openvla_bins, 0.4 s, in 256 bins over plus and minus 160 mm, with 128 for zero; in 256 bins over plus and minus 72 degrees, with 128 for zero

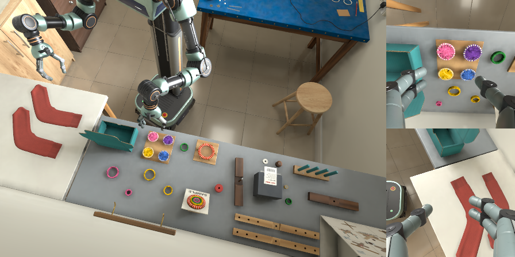R -675 -270 1088, 22 79 57, -57 58 -58, 59, tips 0 -38 146, 12 38 147, -12 38 147. L -195 -11 1065, -9 59 80, 97 22 -6, 79, tips 0 49 145, 12 -47 147, -12 -47 147. Base. Camera 1131, 3 -38 -92

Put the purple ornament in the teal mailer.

128 128 128 128 128 128 121 128 128 128 128 128 128 128 128 128 161 156 166 144 131 126 161 128 128 128 128 128 128 128 128 128 128 128 128
